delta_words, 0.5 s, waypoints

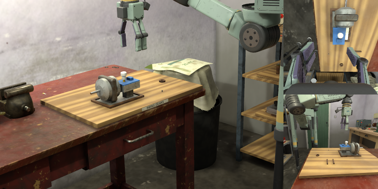R -50 366 1587, 0 100 0, -68 0 74, 80. Base. Camera 588, -1 33 94, 100 4 0

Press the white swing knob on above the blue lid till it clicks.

done
